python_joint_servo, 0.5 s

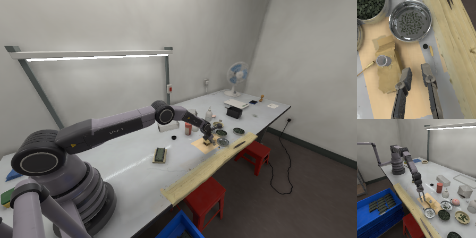R joints 18 81 46 -2 23 3, 666 -221 48, 47 -17 -86, -34 -94 0, 17. Camera 49 -442 591, 66 55 -51, 64 -77 0
arm.servo_j([0.317, 1.419, 0.801, -0.034, 0.394, 0.056])
arm.gripper.move(0.017)

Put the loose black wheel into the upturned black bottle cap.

arm.servo_j([0.366, 1.542, 0.568, 0.010, 0.444, -0.021])
